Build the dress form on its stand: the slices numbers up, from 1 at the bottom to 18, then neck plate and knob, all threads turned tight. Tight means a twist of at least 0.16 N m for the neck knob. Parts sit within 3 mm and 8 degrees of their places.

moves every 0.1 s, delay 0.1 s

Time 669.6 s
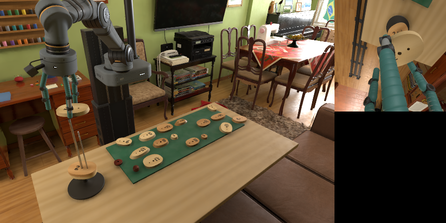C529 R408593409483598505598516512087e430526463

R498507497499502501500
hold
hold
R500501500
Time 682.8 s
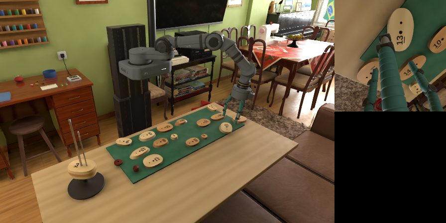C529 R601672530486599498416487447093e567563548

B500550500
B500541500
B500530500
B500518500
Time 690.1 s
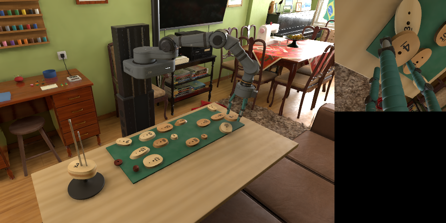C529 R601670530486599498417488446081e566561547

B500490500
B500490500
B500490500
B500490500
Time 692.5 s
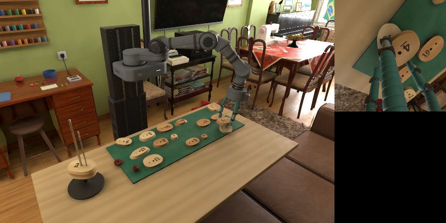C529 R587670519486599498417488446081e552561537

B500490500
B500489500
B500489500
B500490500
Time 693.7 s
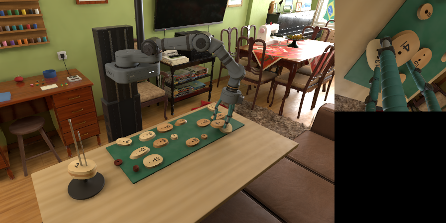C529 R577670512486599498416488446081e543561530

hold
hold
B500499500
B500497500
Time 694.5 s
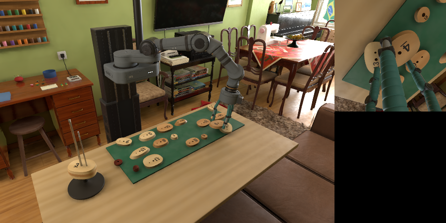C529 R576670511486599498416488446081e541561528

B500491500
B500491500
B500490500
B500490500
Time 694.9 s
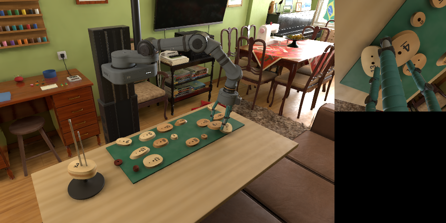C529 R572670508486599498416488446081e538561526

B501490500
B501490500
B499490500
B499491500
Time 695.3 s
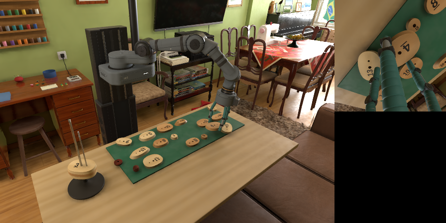C529 R569670505486599498416488446081e534561523

B501492500
B501493500
B500494500
B499495500
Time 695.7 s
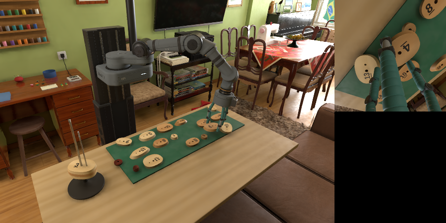C529 R566670503486599498416488446081e532561521

B500496500
hold
hold
hold
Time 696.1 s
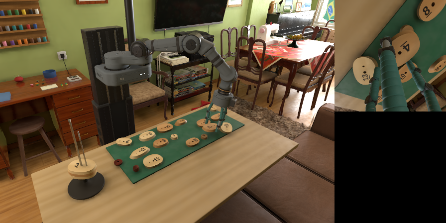C529 R565670502487599498416488446081e531561520

hold
hold
hold
hold
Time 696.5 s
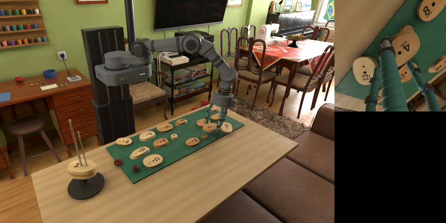C529 R565670503486599498417488446081e531561520

hold
hold
hold
hold
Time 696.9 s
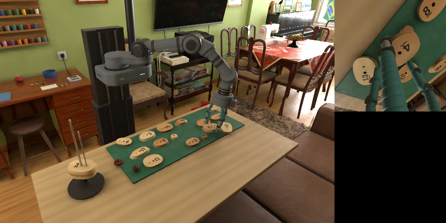C529 R565670503486599498416488446081e531561520

R493496495500501500500
R484490489500502500500
R473484481500504499500
R464479475500505499500
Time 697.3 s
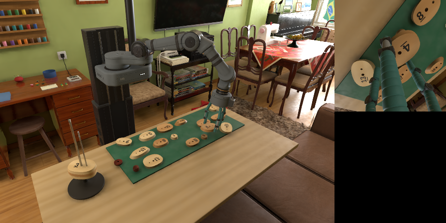C529 R559666498488599498415488449081e528554517

R458475471500506499500
R454474469500506500500
R453473468501506500500
R453473467501506500500
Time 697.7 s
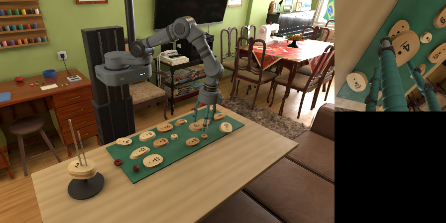C529 R540655483490600500410491457081e515538507

R453473467501507501500
R453473468501507501500
R453473468500506500500
R452473468500506500500
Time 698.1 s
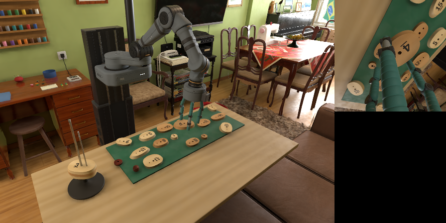C529 R521643468492600501406492466081e499527498

R452473469501507500500
R452473470501507500500
R451474470500506500500
R451474472500506500500
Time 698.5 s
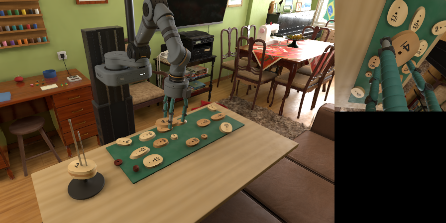C529 R500631454493600502403494475081e483519492

R450473473501507500500
R450473473501507500500
R450474474501506499500
R450474475501506499500
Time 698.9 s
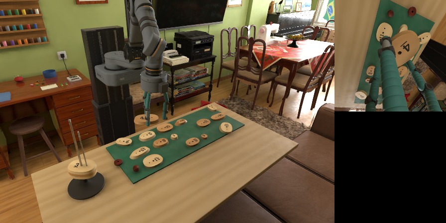C529 R478619441495600504401495484081e468515487

R450473475500506500500
R449474475500506500500
R449474476501506500500
R449474475501506500500
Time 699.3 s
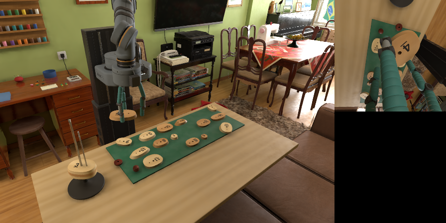C529 R457607429496600505400496493081e453514481

R449474475500507499500
R450474475500507499500
R449477475501506499500
R451483474501506500500
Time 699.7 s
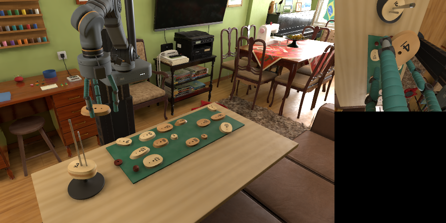C529 R435596418498600506400498503081e439517472

R458492476500505500500
R468501481500504500500
R481508488
R491511493
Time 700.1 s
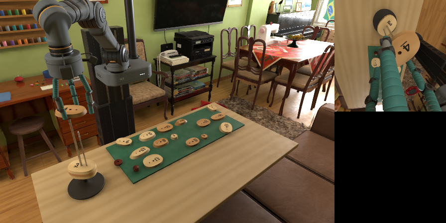C529 R420595409499600508400498509081e428525462

R498508497499500500500
hold
hold
hold
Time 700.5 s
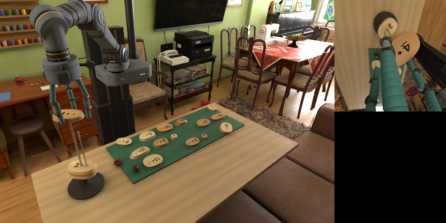C529 R420597408499600507400499509081e428525462

R500500500
hold
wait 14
R500503499
R501506498
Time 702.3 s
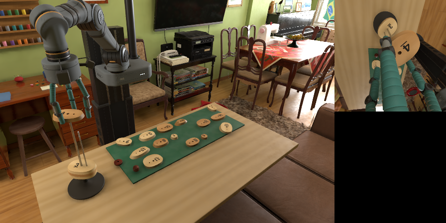C529 R420598408499600507400499509081e428525461

R501508498
R500507499
hold
hold
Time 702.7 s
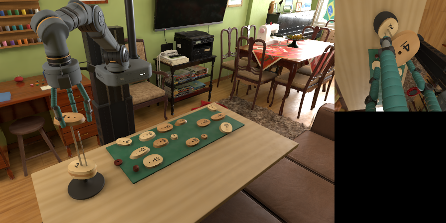C529 R420601408499600507400499509081e428526461

R500500500
hold
hold
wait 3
R500506500
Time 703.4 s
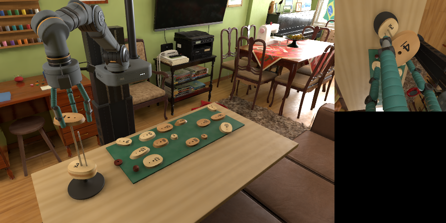C529 R420601408499600507400499509081e428526461

R500513500
R500520500e505505499
R500524500
R500525500
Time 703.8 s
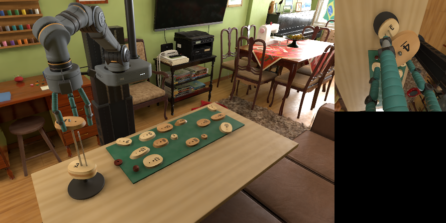C529 R420607408500600507400499509081e429528460

R500524500
R500520499
R500515500500500501500
R501510501501500507500
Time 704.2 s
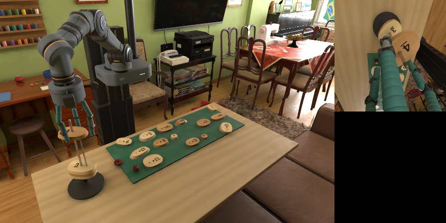C529 R420617407499600507400498510081e430531459

R500506500501499513500
R501504500502499517500
R500504500502499517500
R500505500502499516500
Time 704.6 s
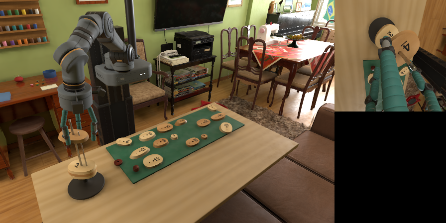C529 R420620408479597509403478508081e441533458

R499505500502499516500
R499505500503499516500
R499505500503499515500
R499503500501499509500
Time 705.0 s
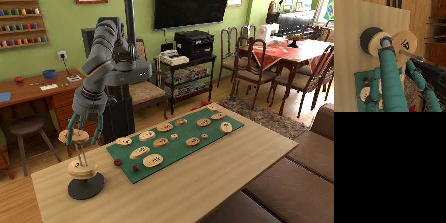C529 R420622408456589511411455506081e450539456

hold
R499498500499500494500
R499497500499501489500
R499498500499501492500
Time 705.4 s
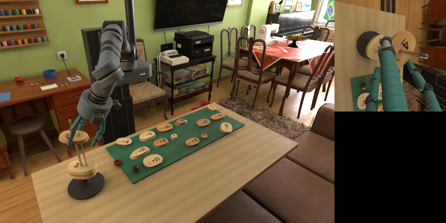C529 R420622408456589510411455506081e448537456

hold
hold
hold
hold
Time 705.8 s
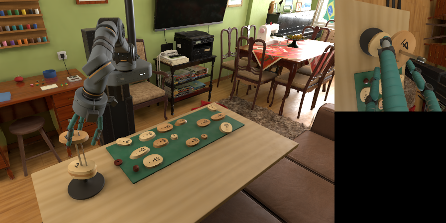C529 R420622408460591510409460507081e447536457

hold
hold
hold
R500509500
R500520500
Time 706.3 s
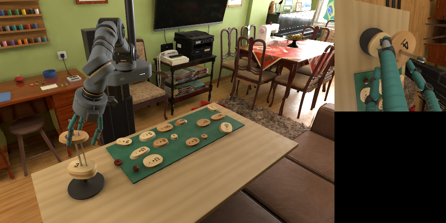C529 R420623408460591510409460507081e447537456

R500532500
R500539500
R500542500
R500541499500499501500
